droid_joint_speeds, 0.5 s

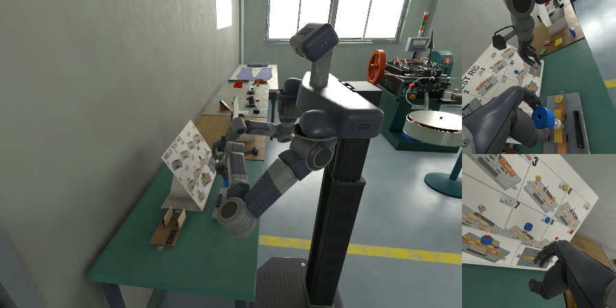R joints 88 43 -97 119 14 -85 54, 420 -316 113, 0 0 -100, 87 -50 0, 31, tips 15 24 124, 23 70 126, 6 70 126, -10 40 66, -21 39 59. L joints 25 58 -90 111 48 -65 19, 357 -66 142, 0 0 -100, -42 91 0, 40, tips 15 -19 125, 24 -74 126, 7 -74 125, -10 -42 56, -22 -42 51. Torso joints 621. Base. Camera 279 915 805, 6 -88 -47, -100 -6 -2

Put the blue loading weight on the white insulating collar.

[0.00, 0.00, 0.00, 0.00, 0.00, 0.00, 0.00, 0.67, 0.000, 0.000, 0.000, 0.000, 0.000, 0.000, 0.000, 0.000, 0.000, 0.000, 0.000, 0.000, 0.000, 0.000, 0.000, 0.03, -0.05, -0.06, -0.01, -0.09, 0.04, -0.01, 0.74, 0.000, 0.000, 0.000, 0.000, 0.000, 0.000, 0.000, 0.000, 0.000, 0.000, 0.000, 0.000, 0.000, 0.000, 0.000, 0.000, 0.000, 0.000, 0.000]
